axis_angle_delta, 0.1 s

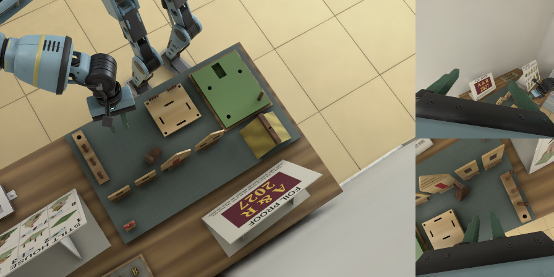R 347 -441 122, 29 -13 -95, -43 -90 0, 24. L 460 44 522, 64 -75 -14, -76 -62 -19, 110. Base. Camera 725 -606 1310, -15 25 -96, 70 71 8

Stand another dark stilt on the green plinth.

right position: -2.5 -4.7 -0.2; rotation: 0.01 0.07 -1.00 4.0
left position: 0.0 0.0 0.0; rotation: 0.49 0.42 0.76 0.1
base: 0.0 0.0 0.0
